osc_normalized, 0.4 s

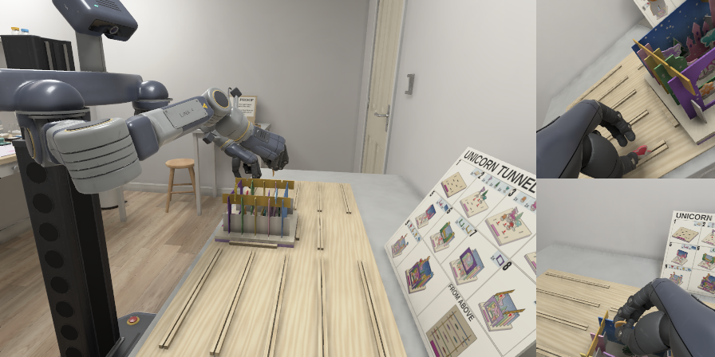R 511 10 986, 6 57 -82, 100 -4 5, 0, tips 15 39 124, 24 52 125, 6 52 125, -10 43 56, -22 42 51. L 404 174 871, 6 0 -100, -100 1 -6, 14, tips 15 -33 124, 24 -61 125, 7 -61 126, -10 -40 66, -21 -39 60. Base. Camera 606 -808 1197, -13 95 -29, 99 14 1

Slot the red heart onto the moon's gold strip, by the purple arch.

[0.109, 0.285, -0.058, 0.000, 0.000, 0.000, 1.00, 0.000, 0.000, 0.000, 0.000, 0.000, 0.000, 0.000, 0.000, 0.000, 0.000, 0.000, 0.000, 0.000, 0.000, 0.000, 0.000, 0.007, -0.001, 0.000, 0.000, 0.000, 0.72, 0.000, 0.000, 0.000, 0.000, 0.000, 0.000, 0.000, 0.000, 0.000, 0.000, 0.000, 0.000, 0.000, 0.000, 0.000, 0.000, 0.000, 0.000]
